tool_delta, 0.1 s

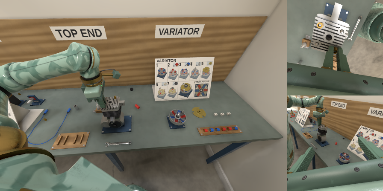R 333 211 73, -77 12 63, 56 -36 75, 110. L -181 341 296, -1 100 0, 16 0 -99, 10. Base. Camera 563, 0 70 71, 100 0 0

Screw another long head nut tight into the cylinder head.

R500500500 L501500500500500506491 B500500500
